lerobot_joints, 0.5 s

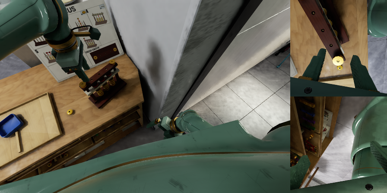R joints -15 29 -27 115 60 -70 85, 238 -107 677, 9 56 -82, -63 -61 -48, 110. L joints 83 32 -73 106 125 -127 -158, 463 125 966, 0 0 -100, -100 7 0, 46. Torso joints 308. Camera 139 -16 1323, 44 -11 -89, -25 -97 0
{"right_j1.pos": -14.7, "right_j2.pos": 28.7, "right_j3.pos": -27.1, "right_j4.pos": 115.5, "right_j5.pos": 60.3, "right_j6.pos": -69.5, "right_j7.pos": 84.8, "right_grip.pos": 100, "left_j1.pos": 82.5, "left_j2.pos": 31.9, "left_j3.pos": -72.6, "left_j4.pos": 105.8, "left_j5.pos": 125.0, "left_j6.pos": -127.4, "left_j7.pos": -158.1, "left_grip.pos": 42, "t1.pos": 308.1}

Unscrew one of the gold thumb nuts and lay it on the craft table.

{"right_j1.pos": -14.8, "right_j2.pos": 28.8, "right_j3.pos": -27.1, "right_j4.pos": 115.6, "right_j5.pos": 60.3, "right_j6.pos": -69.6, "right_j7.pos": 84.9, "right_grip.pos": 100, "left_j1.pos": 66.6, "left_j2.pos": 33.5, "left_j3.pos": -58.4, "left_j4.pos": 108.1, "left_j5.pos": 122.2, "left_j6.pos": -139.9, "left_j7.pos": -172.8, "left_grip.pos": 42, "t1.pos": 307.4}
